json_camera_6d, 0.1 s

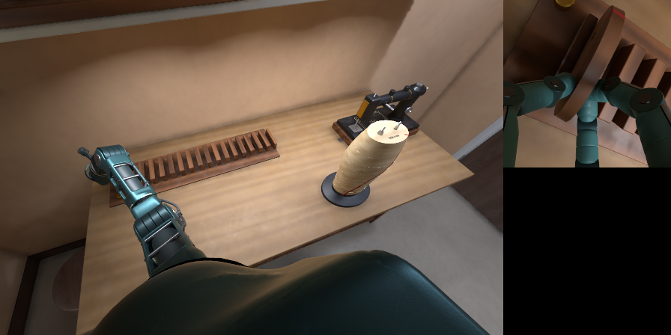R -501 24 776, -19 13 97, 93 -30 22, 4, tips 0 -19 152, 5 3 151, -5 3 150. Base. Head -36 54. Camera 747, 0 -59 -81
{"arm": {"position": [-0.501, 0.024, 0.776], "rotation": [-0.325, -0.943, 0.069, 0.927, -0.304, 0.218], "gripper": 0.004, "thumb": [0.000, -0.019, 0.152], "index": [0.005, 0.003, 0.151], "middle": [-0.005, 0.003, 0.150]}, "base": [0.000, 0.000, 0.000], "head": [-0.628, 0.941]}

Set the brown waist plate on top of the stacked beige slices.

{"arm": {"position": [-0.493, -0.001, 0.741], "rotation": [-0.303, -0.952, 0.043, 0.930, -0.286, 0.232], "gripper": 0.031, "thumb": [0.000, 0.012, 0.132], "index": [-0.027, -0.016, 0.119], "middle": [0.026, -0.015, 0.120]}, "base": [0.000, 0.000, 0.000], "head": [-0.627, 0.941]}
